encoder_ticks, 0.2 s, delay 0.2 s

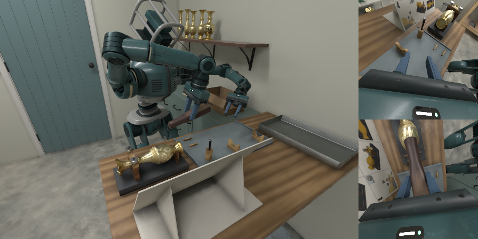R joints 127 21 -117 92 -52 91 -18, 423 -108 1073, -16 -16 -97, -97 23 12, 38. L joints 76 73 -82 110 130 -47 -56, 448 186 993, 20 -81 -56, -96 -26 4, 42. Torso joints 377. Base. Camera 861 -568 1379, -65 60 -46, 67 74 2
3496,2283,712,3096,1458,3088,1838,38,2915,2878,1116,3305,3526,1510,1410,42,377,0,0,2048

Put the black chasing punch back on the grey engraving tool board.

3442,2171,721,3133,1430,2922,1972,1,2979,3014,1145,3296,3504,1336,1427,42,376,0,0,2048
